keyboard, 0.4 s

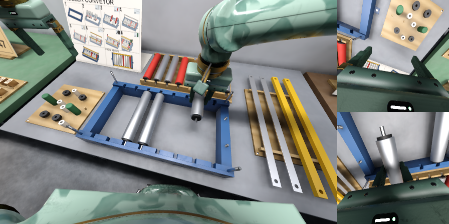R 103 298 241, 0 100 1, -97 0 23, 37. L -375 206 373, 0 100 0, -100 0 6, 110. Base. Head 3 57. Camera 402, 0 84 54, 100 0 0

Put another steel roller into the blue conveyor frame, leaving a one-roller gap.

R> a48 f5 s74 x10
